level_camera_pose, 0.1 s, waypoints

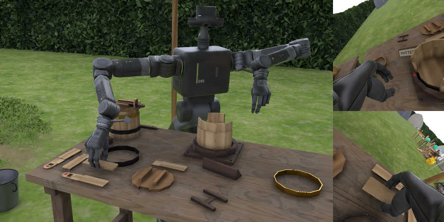R -269 594 1159, 0 100 0, -40 0 -92, 38, tips 15 19 124, 24 72 125, 7 73 125, -10 41 57, -22 41 52. L 403 432 1372, -9 100 -2, 9 3 100, 21, tips 15 -29 125, 24 -65 125, 6 -65 126, -10 -40 66, -21 -39 60. Base. Camera 638, 0 31 95, 100 0 0
R433648540500600500460500408038t500500500i500500500m500500500r500500500l500500500 L601608593491600498509503600021t500500500i500500500m500500500r500500500l500500500 B500500500

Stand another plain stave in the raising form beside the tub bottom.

R445640540487599491488489401024t501510498i499494499m500495499r500501499 L601605587484599505503495600021m500501500
